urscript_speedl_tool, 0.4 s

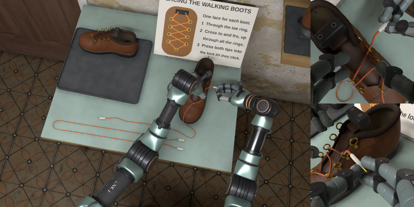R 283 1255 551, -60 57 55, 75 19 63, 0, tips 0 -7 145, 12 6 147, -12 3 145. L 197 1228 554, 36 88 32, 46 13 -88, 33, tips 0 26 145, 12 -24 147, -12 -24 147. Base. Camera 2144, 1 93 36, 100 -1 0

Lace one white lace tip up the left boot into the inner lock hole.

speedl(in_tool([0.025, -0.046, -0.025, -0.27, -0.38, 0.80]), a=5) # right
rq_move(254) # right
set_thumb([0.000, 0.000, 0.000]) # right
set_index([0.000, 0.000, 0.000]) # right
set_middle([0.000, 0.000, 0.000]) # right
speedl(in_tool([0.035, -0.015, -0.018, -0.17, 0.48, 0.92]), a=5) # left
rq_move(182) # left
set_thumb([0.000, 0.000, 0.000]) # left
set_index([0.000, 0.000, 0.000]) # left
set_middle([0.000, 0.000, 0.000]) # left
set_base([0.000, 0.000, 0.000])
